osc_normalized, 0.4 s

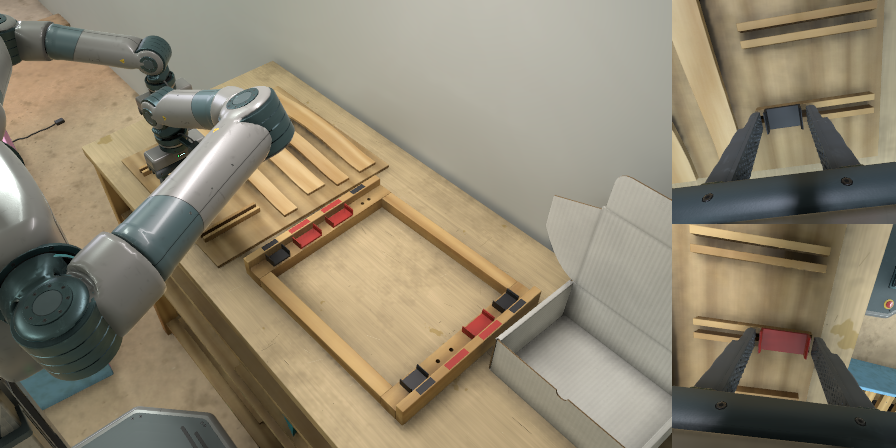R 432 236 40, 0 0 -100, -100 -1 0, 71. L 508 437 41, 0 0 -100, -100 -1 0, 56. Base. Camera 81 -837 1033, 40 57 -72, 79 -62 -5

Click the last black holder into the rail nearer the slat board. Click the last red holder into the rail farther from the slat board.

[-0.003, -0.002, 0.000, 0.000, 0.000, 0.000, 0.52, 0.000, -0.001, 0.002, 0.000, 0.000, 0.000, 0.75, 0.000, 0.000, 0.000]
